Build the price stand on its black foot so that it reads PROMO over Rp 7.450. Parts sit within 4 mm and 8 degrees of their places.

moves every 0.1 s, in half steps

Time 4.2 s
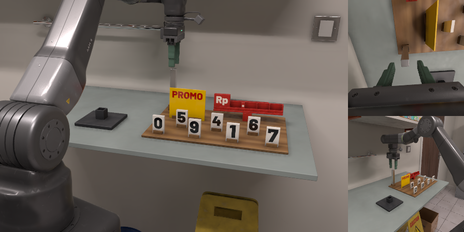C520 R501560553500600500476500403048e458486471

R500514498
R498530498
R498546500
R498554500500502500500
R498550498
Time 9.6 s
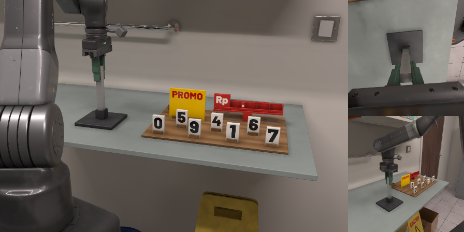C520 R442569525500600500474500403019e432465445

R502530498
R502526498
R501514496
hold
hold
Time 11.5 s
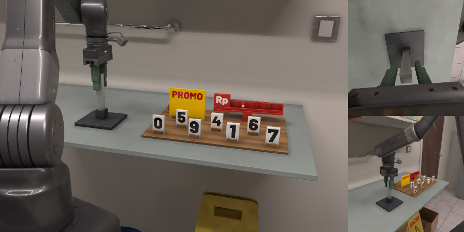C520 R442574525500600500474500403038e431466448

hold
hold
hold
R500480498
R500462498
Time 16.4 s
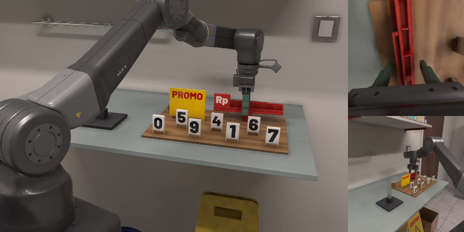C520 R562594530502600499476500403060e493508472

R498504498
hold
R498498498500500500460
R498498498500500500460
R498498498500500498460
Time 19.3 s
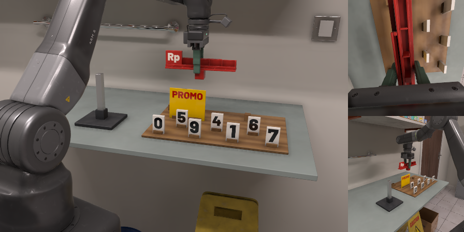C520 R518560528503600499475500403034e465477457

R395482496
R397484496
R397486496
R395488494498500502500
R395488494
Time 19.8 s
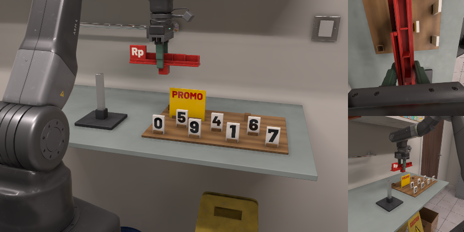C520 R489556527502600499475500403034e451468450

R397488496500500502500
R397490496
R397490494500500502500
R397488494
R395488496
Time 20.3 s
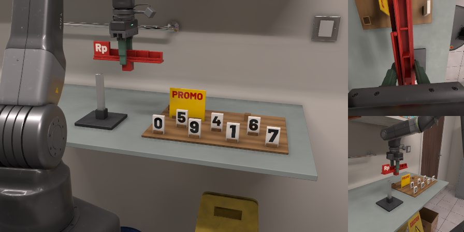C520 R464554527501600499475500403034e439464443

R397490496500500502500
R411494495
R430496496
R456504496500500502500
R479512496
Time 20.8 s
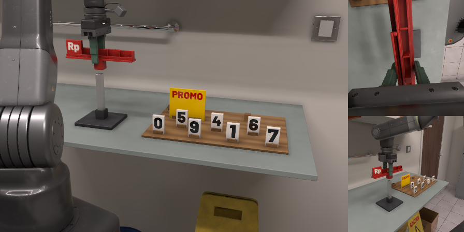C520 R442554526500600500475500403034e432462440

hold
R500502498
hold
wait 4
R503498495
hold
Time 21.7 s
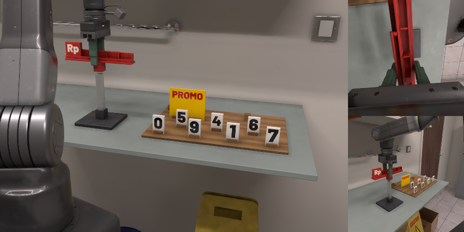C520 R442555526500600499475500403034e432463441

hold
R502498498
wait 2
R498502498
R496508499
R498516498
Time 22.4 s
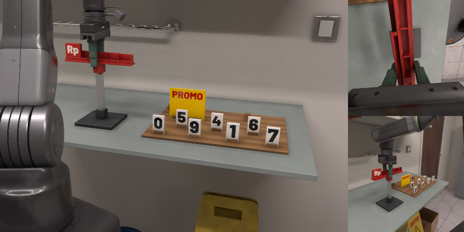C520 R441557526500600499475500403034e432463441

R500516498
R499510496
hold
hold
hold
R502510498
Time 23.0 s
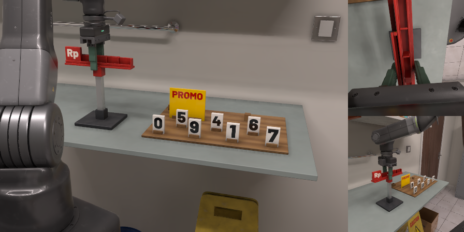C520 R441559526500600499475499403034e431463442

R502522498
R502526498
R502524498500500502521
R502516498
hold
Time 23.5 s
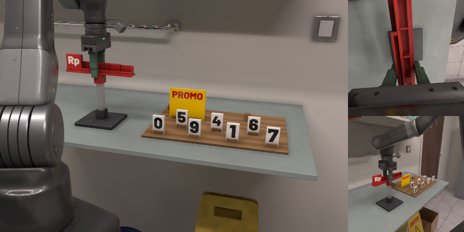C520 R441565526499600500475499403035e431464444

hold
hold
hold
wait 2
R502484498
R502466498
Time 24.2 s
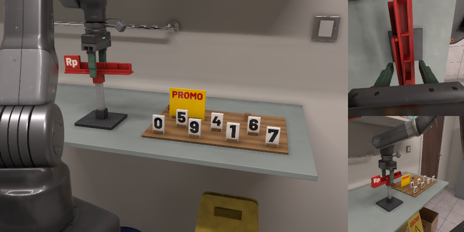C520 R441563527499600500475499403055e432464444

R501448496
R503438495
R518436488500504500500
R539442480500510500481
R563458469500516500500
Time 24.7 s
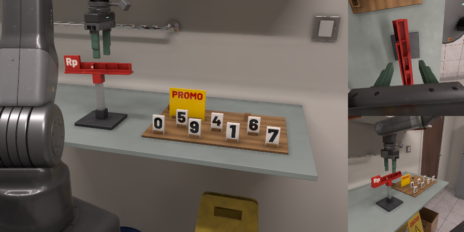C520 R446549524499600500471500404055e433461437

R582476459500520500500
R591492453500522498500
R593500453500522498500
R593506455500522500500
R593508457500522500500
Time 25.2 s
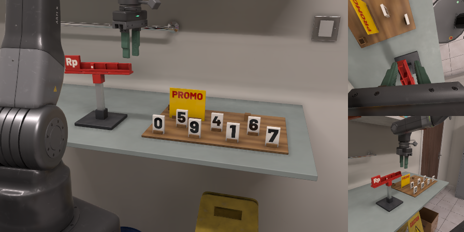C520 R472547512499600500451500413036e440459430

R591512455500522498500
R589514456500522498500
R589514456500522498500
R591514455500522500500
R591514455500522500500
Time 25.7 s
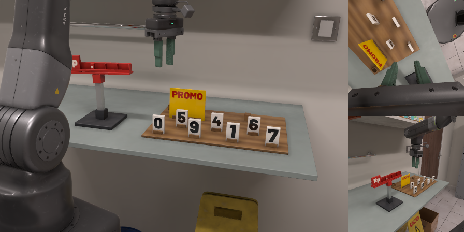C520 R495550502499600500435500424036e448459429

R591516455500522498500
R589516456500522498500
R587516456500522498500
R576516462500518498500
R561514469500514500500
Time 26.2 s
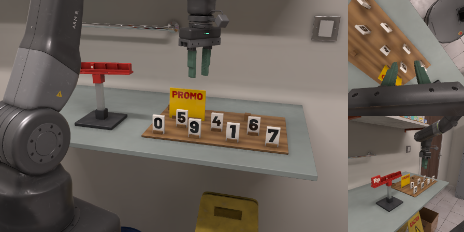C520 R520556490500600500421500439036e457461430

R535516481500510500500
R513516491
R502510498
hold
R498498498
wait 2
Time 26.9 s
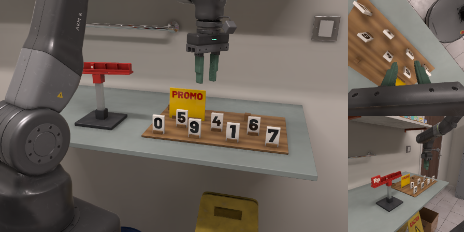C520 R524558488500600500419500442036e461462432

hold
R496500499
hold
hold
hold
R513504495500494500500
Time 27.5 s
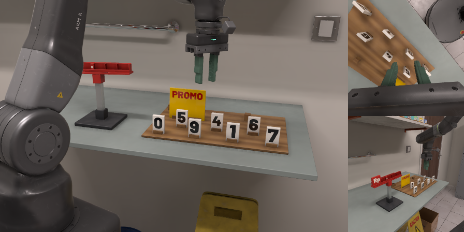C520 R524559488500600500419500441036e460462432

R531514492500486500500
R554526485500476500500
R572534482502468498500
R582538480502466498500
R584538479500466500500
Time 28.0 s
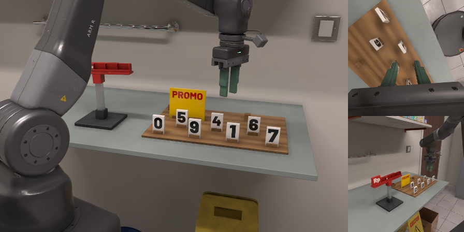C520 R541567484500600500437500422036e471467436

R582538480500464500500
R582538480500464498500
R581538478500464498500
R580538480500466498500
R570534482502470498500
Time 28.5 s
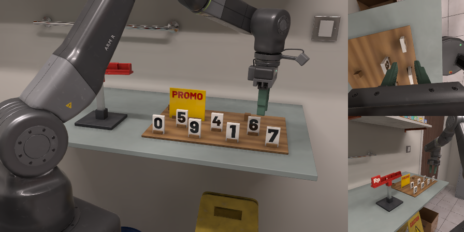C520 R564578479500600500466500406036e488478441

R556530485502476500500
R533526489500486500500
R512522498500494498500
R500510500500498498500
hold
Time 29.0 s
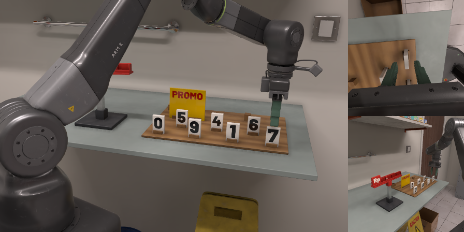C520 R571584477500600500475500403036e495484442

hold
R496516499
R496532499
R498540498
R498536498
R496522499
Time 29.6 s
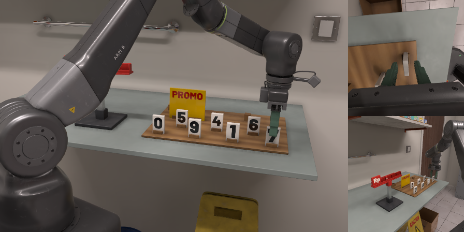C520 R571592477500600500475500403036e498486444

hold
hold
R498498498500500500464
hold
hold
hold
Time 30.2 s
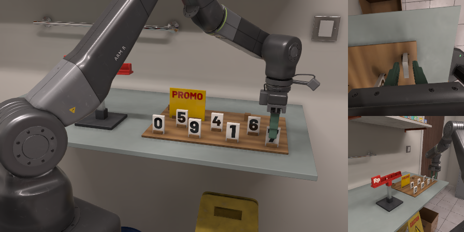C520 R570593477500600500475500403018e498487444

hold
hold
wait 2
R498478500
R494458501
R477440507
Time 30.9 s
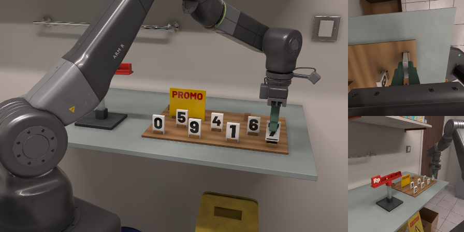C520 R570589477500600500475500403009e496485443

R456430515
R433430523500500498500
R420436528
R412442532
R409446532500500500500
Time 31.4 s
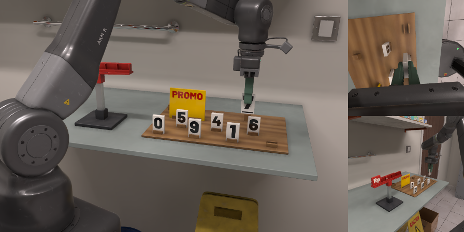C520 R553571484501600500475500403009e481473440

R407450533
R406454531500500500500
R407456533
R405456533500500500500
R405458533
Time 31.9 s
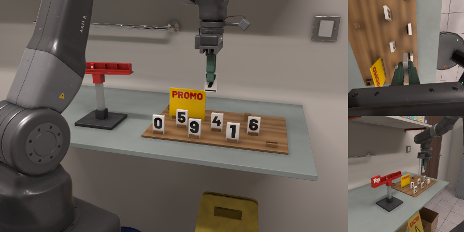C520 R525558494502600500475500403009e463464435

R405460533500500500500
R407460533500500498500
R405460533
R405460533
R405462533
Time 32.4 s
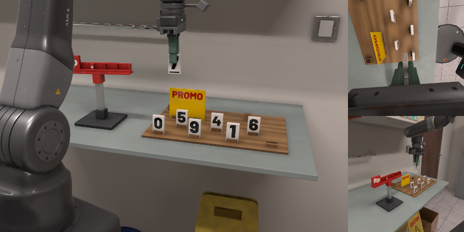C520 R499547504504600499475500403009e450460431

R405464533500500500500
R403464534
R403466534
R403470534500500500500
R403472534
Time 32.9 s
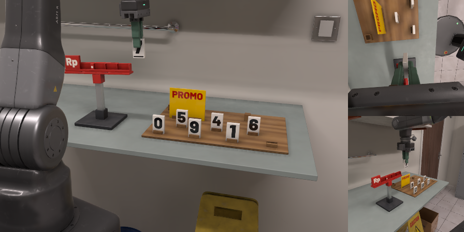C520 R472538513505600499475500403009e441458429

R403474536500500500500
R401480534
R401486534500500500500
R401496534
R403508534500500500500
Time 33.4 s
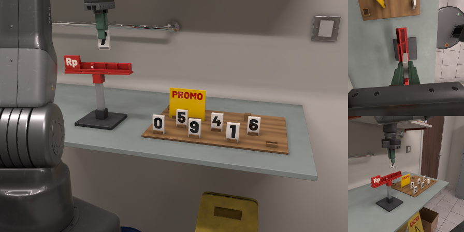C520 R445535523505600499475500403009e433459433

R414526529
R429544522
R456544513
R480532504
R496516499
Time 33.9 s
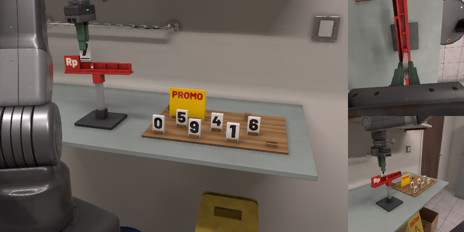C520 R432545528505600498475500403009e428462439

hold
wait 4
R503498495
hold
hold
hold
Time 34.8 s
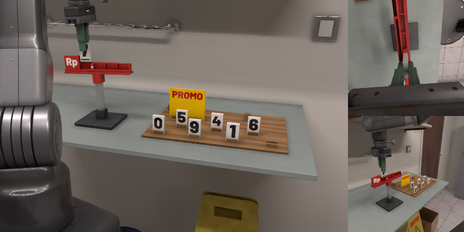C520 R432545528505600499475500403009e428462439

R498502498
R496508501500502500500
R496514501
R500518498
hold
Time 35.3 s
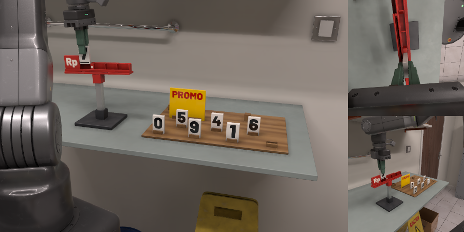C520 R431548528505600498474500403009e427463440

hold
R502498498
hold
R502500498
R502508498
R502516498
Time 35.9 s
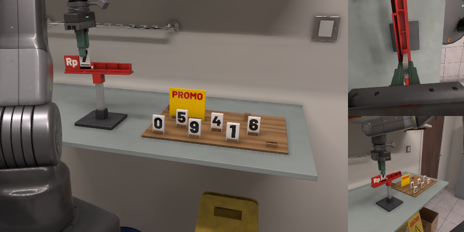C520 R431550528505600499474500403009e427463441

R504520497
R504520497500498500517
R502512498
hold
hold
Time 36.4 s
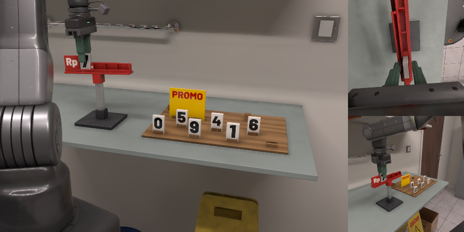C520 R431553528505600498475500403026e427463442

hold
hold
R501490496
R499482496
R500470498
R502460498
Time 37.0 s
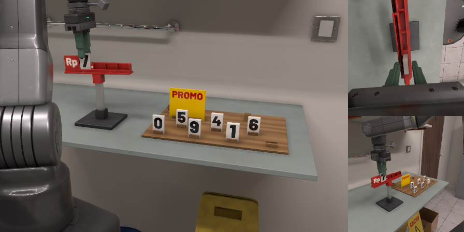C520 R431549528505600498475500403026e427463441

R519454492
R540456488502500500510
R570472482
R589492478500500502500
R597508475
